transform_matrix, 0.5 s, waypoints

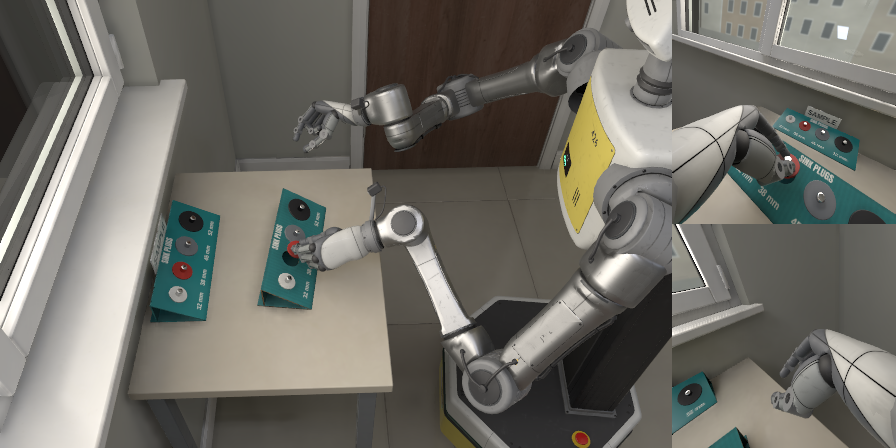R 691 -176 926, 61 42 -67, 62 -78 8, 14, tips 15 30 134, 16 72 136, 7 47 80, -11 43 71. L 658 105 884, 70 -41 -59, -59 -79 -15, 0, tips 17 -40 134, 17 -63 135, 7 -49 68, -11 -46 60. Base. Camera 500 881 1838, 7 -66 -75, -100 -10 -1
right matrix: 0.484 0.624 0.613 0.691 0.464 -0.777 0.425 -0.176 0.742 0.079 -0.666 0.926; gripper: 0.014; thumb: 0.015 0.030 0.134; index: 0.016 0.072 0.136; middle: 0.007 0.047 0.080; ring: -0.011 0.043 0.071
left matrix: 0.405 -0.589 0.699 0.658 -0.449 -0.794 -0.409 0.105 0.797 -0.148 -0.586 0.884; gripper: 0.000; thumb: 0.017 -0.040 0.134; index: 0.017 -0.063 0.135; middle: 0.007 -0.049 0.068; ring: -0.011 -0.046 0.060
base: 0.000 0.000 0.000

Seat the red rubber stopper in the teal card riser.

right matrix: 0.484 0.624 0.614 0.691 0.464 -0.777 0.425 -0.176 0.742 0.080 -0.666 0.926; index: 0.017 0.072 0.135; middle: 0.007 0.048 0.080
left matrix: 0.404 -0.592 0.697 0.661 -0.448 -0.793 -0.413 0.105 0.798 -0.145 -0.586 0.875; thumb: 0.018 -0.046 0.132; index: 0.018 -0.056 0.133; ring: -0.011 -0.046 0.061
